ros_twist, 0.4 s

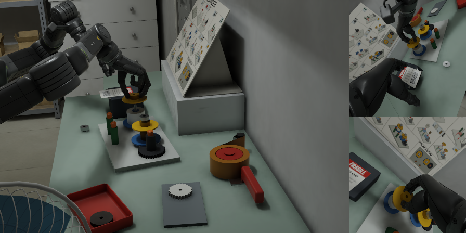R 571 18 987, 0 0 -100, 99 10 0, 23, tips 16 27 124, 24 65 126, 6 66 125, -10 43 56, -22 42 51. L 455 198 1018, -1 0 -100, -81 58 0, 96, tips 15 12 123, 21 -106 124, 4 -106 125, -12 -107 122, -28 -105 102. Base. Camera 442 -1449 1537, 16 90 -40, 98 -19 -4

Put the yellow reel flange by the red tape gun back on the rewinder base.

right_twist: {linear: {x: -0.001, y: -0.001, z: -0.006}, angular: {x: 0.00, y: 0.00, z: 0.00}}
right_gripper: {position: 0.008}
right_thumb: {thumb_x: 0.000, thumb_y: 0.000, thumb_z: 0.000}
right_index: {index_x: 0.000, index_y: 0.000, index_z: 0.000}
right_middle: {middle_x: 0.000, middle_y: 0.000, middle_z: 0.000}
right_ring: {ring_x: 0.000, ring_y: 0.000, ring_z: 0.000}
right_little: {little_x: 0.000, little_y: 0.000, little_z: 0.000}
left_twist: {linear: {x: 0.000, y: 0.000, z: 0.000}, angular: {x: 0.00, y: 0.00, z: 0.00}}
left_gripper: {position: 0.096}
left_thumb: {thumb_x: 0.000, thumb_y: 0.000, thumb_z: 0.000}
left_index: {index_x: 0.000, index_y: 0.000, index_z: 0.000}
left_middle: {middle_x: 0.000, middle_y: 0.000, middle_z: 0.000}
left_ring: {ring_x: 0.000, ring_y: 0.000, ring_z: 0.000}
left_little: {little_x: 0.000, little_y: 0.000, little_z: 0.000}
cmd_vel: {linear: {x: 0.000, y: 0.000}, angular: {z: 0.000}}
